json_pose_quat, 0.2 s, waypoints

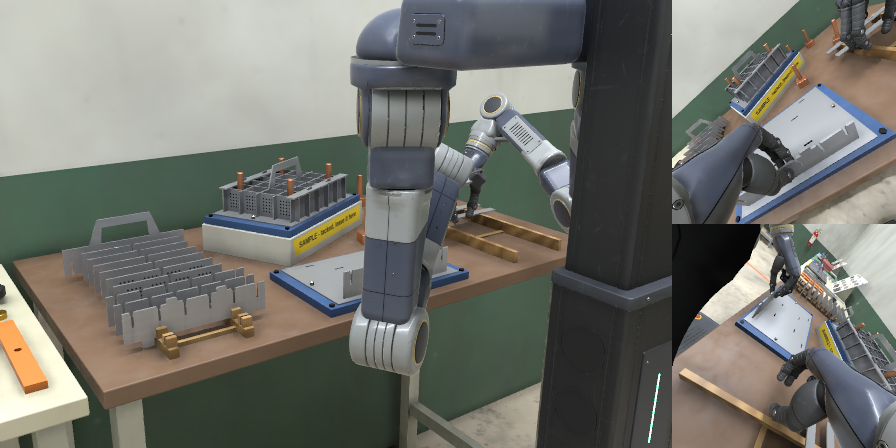R 457 -274 76, -1 0 -100, 1 100 0, 32, tips 15 23 125, 23 70 125, 6 70 125, -10 40 67, -22 39 60. L 331 -2 63, 7 -2 -100, -100 0 -7, 2, tips 15 -39 124, 23 -56 126, 6 -56 125, -10 -40 61, -19 -34 62. Base. Camera -590 766 505, 79 -54 -30, -56 -83 0
{"right": {"position": [0.457, -0.274, 0.076], "rotation": [0.003, -0.003, -1.000, 0.001], "gripper": 0.032, "thumb": [0.015, 0.023, 0.125], "index": [0.023, 0.070, 0.125], "middle": [0.006, 0.070, 0.125], "ring": [-0.010, 0.040, 0.067], "little": [-0.022, 0.039, 0.060]}, "left": {"position": [0.331, -0.002, 0.063], "rotation": [0.019, -0.708, 0.706, -0.033], "gripper": 0.002, "thumb": [0.015, -0.039, 0.124], "index": [0.023, -0.056, 0.126], "middle": [0.006, -0.056, 0.125], "ring": [-0.010, -0.040, 0.061], "little": [-0.019, -0.034, 0.062]}, "base": [0.000, 0.000, 0.000]}

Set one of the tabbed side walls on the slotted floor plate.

{"right": {"thumb": [0.015, 0.023, 0.124], "index": [0.023, 0.071, 0.125], "ring": [-0.011, 0.040, 0.066], "little": [-0.021, 0.039, 0.060]}, "left": {"position": [0.332, 0.003, 0.086], "rotation": [0.019, -0.708, 0.706, -0.034], "gripper": 0.017, "thumb": [0.015, -0.030, 0.124], "index": [0.023, -0.064, 0.126], "middle": [0.006, -0.065, 0.125], "ring": [-0.010, -0.040, 0.062], "little": [-0.019, -0.036, 0.061]}}
